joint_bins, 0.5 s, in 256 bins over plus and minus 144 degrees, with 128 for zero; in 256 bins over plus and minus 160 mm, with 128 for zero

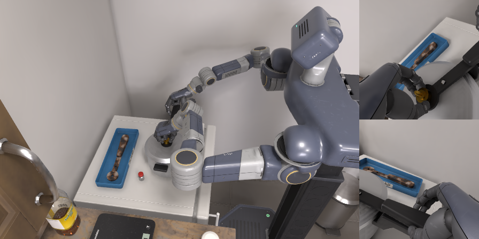R joints 79 74 -100 109 58 -36 44, 506 -237 1005, 16 36 -92, 99 0 17, 27, tips 15 25 124, 23 67 125, 6 67 125, -10 43 56, -22 42 51. L joints 9 89 -99 91 52 -73 82, 509 -52 1012, 0 0 -100, -99 15 0, 19, tips 18 -33 124, 25 -70 126, 5 -64 124, -10 -43 56, -22 -42 51. Torso joints 648. Base. Camera 312 736 1894, 13 -72 -68, -99 -15 -2

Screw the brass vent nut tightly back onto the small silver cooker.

128 128 128 128 128 128 128 34 128 128 128 128 128 128 128 128 127 128 128 128 128 128 128 128 128 128 128 128 128 128 10 127 128 127 128 128 128 128 128 128 128 128 128 128 128 128 128 128 128 128
